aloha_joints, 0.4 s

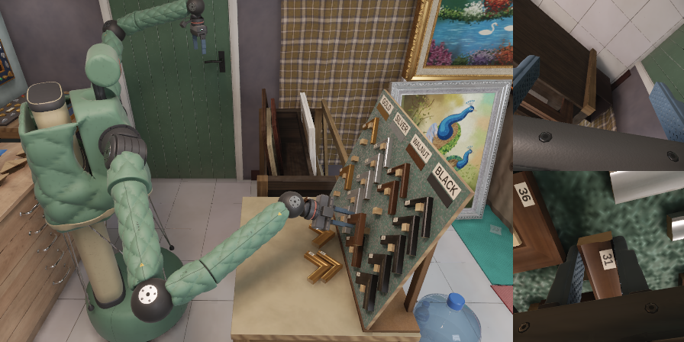R joints -26 66 35 115 20 -51 99, 671 -789 918, 83 -47 -29, 53 51 68, 30. L joints 150 60 -120 108 123 -104 45, 609 376 1240, 0 0 -100, 0 100 0, 110. Torso joints 511. Base. Camera -27 -1444 1689, 40 75 -54, 88 -47 -1
[2.616, 1.039, -2.099, 1.882, 2.155, -1.809, 0.777, 1.00, -0.451, 1.148, 0.607, 2.011, 0.350, -0.882, 1.721, 0.27, 0.511, 0.000, 0.000, 0.000]

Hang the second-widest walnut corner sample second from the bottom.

[2.616, 1.039, -2.099, 1.882, 2.155, -1.810, 0.777, 1.00, -0.411, 1.196, 0.534, 1.940, 0.345, -0.830, 1.756, 0.19, 0.511, 0.000, 0.000, 0.000]
